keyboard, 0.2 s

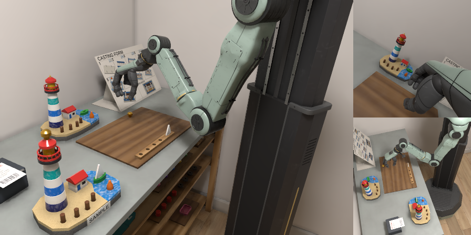R -189 449 1142, -10 99 -5, -86 -6 51, 37, tips 19 27 149, 31 83 150, 8 82 150, -13 48 80. Base. Camera 634, 3 43 90, 100 -6 0

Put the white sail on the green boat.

> d43 f16 s3 k1 x5 thumb 1 4 -1 index 0 -1 -1 middle 0 -3 -1 ring 0 1 -1
